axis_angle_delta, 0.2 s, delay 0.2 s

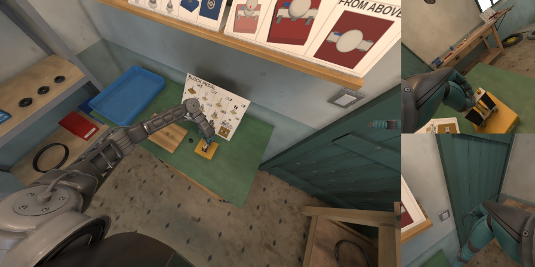R 540 -258 612, 49 29 -82, 50 -87 0, 96, tips 15 -12 123, 21 106 124, 4 106 125, -13 107 122. L 493 154 143, -4 -17 -98, 27 95 -17, 6, tips 19 -37 124, 25 -60 125, 6 -57 124, -10 -43 55. Base. Head 31 64. Camera 214 31 846, 38 22 -90, 51 -86 0

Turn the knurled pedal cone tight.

right position: 0.0 0.0 0.0
left position: -0.1 0.1 -0.1; rotation: 0.49 0.41 0.77 0.2; gripper: 2.4; thumb: -0.2 0.8 0.0; index: -0.1 -0.7 0.0; middle: 0.0 -0.9 0.1; ring: 0.0 0.2 0.7
base: 0.0 0.0 0.0
